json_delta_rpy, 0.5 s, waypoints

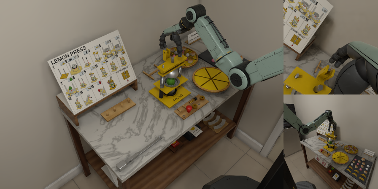R 481 -511 314, -4 5 -100, 67 -74 -7, 98, tips 19 -2 149, 30 116 150, 9 114 150, -13 48 80. Base. Camera 604 616 1116, 2 -70 -71, -100 -2 -1

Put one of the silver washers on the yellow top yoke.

{"arm": {"position": {"x": 0.0, "y": 0.0, "z": 18.2}, "rotation": {"roll": 0.3, "pitch": 0.2, "yaw": 0.0}, "grip": 0.84, "thumb": {"thumb_x": 0.4, "thumb_y": -0.2, "thumb_z": 0.0}, "index": {"index_x": 0.0, "index_y": -1.5, "index_z": 0.0}, "ring": {"ring_x": 0.0, "ring_y": -0.1, "ring_z": -0.8}}, "base": {"forward": 0.1, "left": 0.0, "turn_left": 0.0}}
